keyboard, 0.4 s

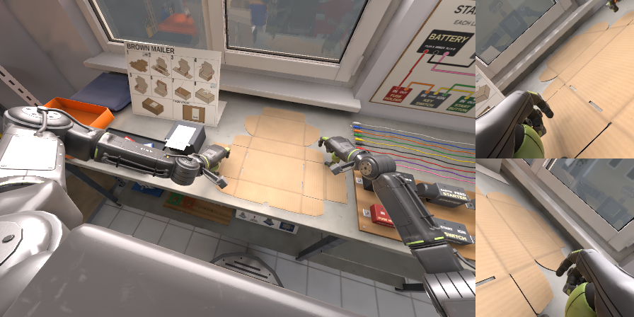R 338 573 431, -6 94 32, -20 -33 92, 41, tips 15 9 118, 15 85 118, 6 44 75, -10 40 66, -22 40 60. L -58 576 382, 12 97 22, -45 25 -86, 41, tips 14 -8 118, 15 -85 118, 6 -44 74, -10 -40 66, -22 -39 60. Base. Head 16 54. Camera 594, 0 81 58, 100 0 0

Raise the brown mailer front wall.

R> s1 z3 thumb 1 -1 -1 L> thumb 1 0 -1
